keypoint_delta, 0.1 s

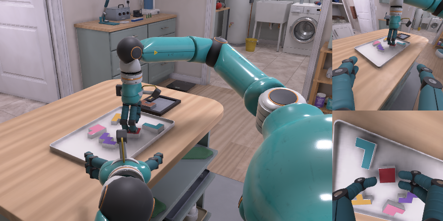R -91 430 789, 1 100 0, -14 0 -99, 41, tips 0 -30 130, 12 28 131, -12 28 131. L -84 365 526, -15 34 93, 99 2 15, 126, tips 0 75 145, 12 -74 147, -12 -74 147. Base. Camera 461, 1 43 90, 100 -1 0

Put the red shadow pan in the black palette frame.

R501501501499500500499500500t500500500i500499500m500499500 L500500500
